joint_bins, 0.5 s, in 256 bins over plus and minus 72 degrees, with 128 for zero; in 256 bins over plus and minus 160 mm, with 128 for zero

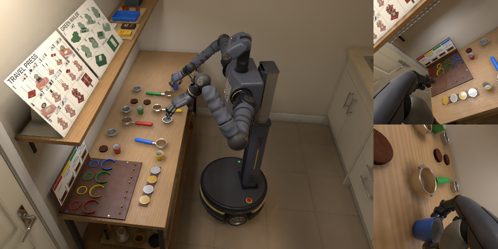R joints 66 95 -104 105 21 -20 35, 429 -558 44, 16 -44 -88, 94 34 0, 45, tips 15 14 125, 24 74 125, 6 74 126, -10 40 66, -21 39 60. L joints 112 73 -60 113 92 -106 39, 420 350 485, 0 0 -100, -100 0 0, 96, tips 15 12 123, 21 -106 124, 4 -106 125, -13 -107 122, -28 -104 102. Torso joints 694. Base. Camera 452 1515 1440, -4 -75 -66, -100 6 -1

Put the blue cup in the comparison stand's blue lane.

128 128 128 128 129 128 127 74 129 137 126 127 125 127 128 125 126 128 127 126 128 128 126 128 128 128 128 128 128 128 255 128 128 128 128 128 128 128 128 128 128 128 128 128 128 128 128 128 128 128
